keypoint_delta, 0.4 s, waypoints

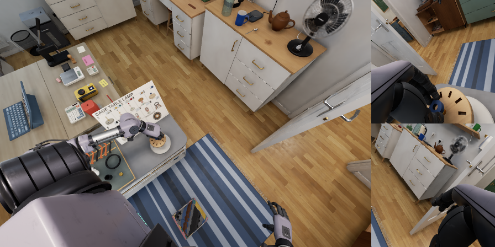R 428 850 -155, 6 97 23, 39 -23 89, 96, tips 15 -12 123, 26 106 124, 5 106 125, -16 106 122, -40 102 103. L -182 835 256, 1 100 -1, -100 1 9, 19, tips 14 -29 124, 22 -63 125, 5 -63 125, -12 -43 56, -28 -40 51. Base. Head 44 67. Camera 1008, 0 92 39, 100 0 0

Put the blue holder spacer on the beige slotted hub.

Rt500500500i500500500m500500500r500500500l500500500 L500509500515501499485501501t501489497i500506498m500505498r500500500l500500500 B500500500
